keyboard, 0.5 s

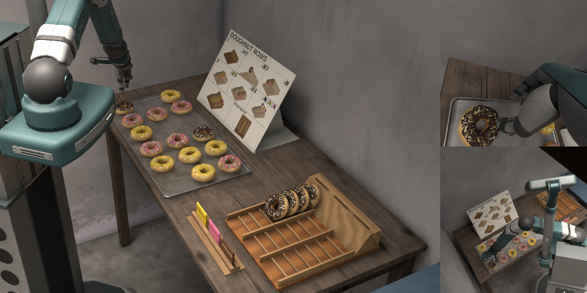R -344 1026 1852, -1 100 -5, 15 5 99, 21, tips 15 22 124, 15 72 125, 6 43 74. Base. Camera 1903, 1 57 82, 100 -1 0

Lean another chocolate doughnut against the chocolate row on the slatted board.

> a2 f5 w3 x1
